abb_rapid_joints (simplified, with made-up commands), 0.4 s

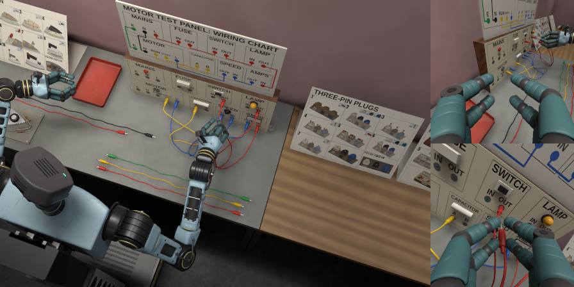R joints -5 27 14 127 28 -47 61, 557 -340 200, 97 5 -24, 17 -83 53, 3, tips 18 -10 131, 19 10 131, -19 12 132, -19 -11 131. L joints 11 35 14 121 88 -73 58, 498 206 271, 55 -78 -29, -82 -58 -1, 23, tips 19 19 131, 19 -20 131, -19 -19 131, -19 19 131. Torso joints 663. Base. Camera -121 -527 1682, 37 11 -92, 32 -95 2
T_ROB_R: MoveAbsJ [-5.4,26.6,14.2,126.7,28.3,-47.2,60.9], v10, fine, tool0;
T_ROB_R: g_MoveTo 3.4;
T_ROB_R: Set_thumb [18.4,-9.6,131.3];
T_ROB_R: Set_index [18.6,10.0,131.4];
T_ROB_R: Set_middle [-18.6,11.8,131.7];
T_ROB_R: Set_ring [-18.6,-11.5,131.5];
T_ROB_L: MoveAbsJ [11.3,35.0,13.9,120.7,88.3,-73.1,57.5], v10, fine, tool0;
T_ROB_L: g_MoveTo 22.5;
T_ROB_L: Set_thumb [18.6,19.2,131.1];
T_ROB_L: Set_index [18.6,-19.5,131.0];
T_ROB_L: Set_middle [-18.6,-19.4,130.7];
T_ROB_L: Set_ring [-18.6,19.1,130.7];
Set_torso [663.2];
Set_base [0.0,0.0,0.0];

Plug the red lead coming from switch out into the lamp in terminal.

T_ROB_R: MoveAbsJ [5.2,23.5,13.5,112.4,15.3,-43.7,62.0], v300, fine, tool0;
T_ROB_R: g_MoveTo 3.3;
T_ROB_R: Set_middle [-18.6,-7.2,122.7];
T_ROB_R: Set_ring [-18.6,7.4,122.6];
T_ROB_L: MoveAbsJ [11.3,35.0,14.0,120.8,88.3,-73.1,57.5], v10, fine, tool0;
T_ROB_L: g_MoveTo 22.8;
T_ROB_L: Set_thumb [18.6,19.4,131.2];
T_ROB_L: Set_index [18.6,-19.2,131.1];
T_ROB_L: Set_middle [-18.6,-19.6,130.5];
T_ROB_L: Set_ring [-18.6,19.5,130.8];
Set_base [0.0,-0.1,0.0];
